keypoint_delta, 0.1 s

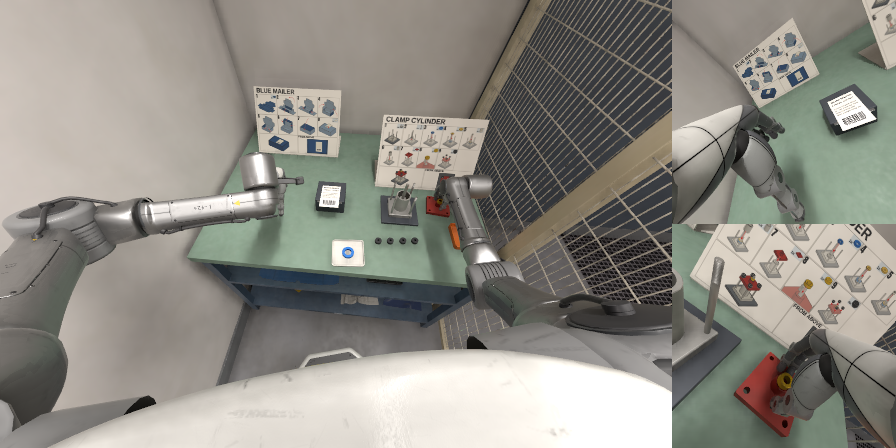R 439 721 622, 0 100 0, 8 0 100, 38, tips 14 23 134, 26 77 135, 7 78 135, -11 43 71. L -173 546 494, 0 100 0, 16 0 -99, 104, tips 9 10 133, 25 -112 135, 6 -113 135, -11 -113 131. Base. Camera 755, 0 82 58, 100 0 0

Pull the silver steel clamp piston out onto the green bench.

R500489500499499496500499505t500500500i500500500m500500500r500501499 L500500500500500500500500500
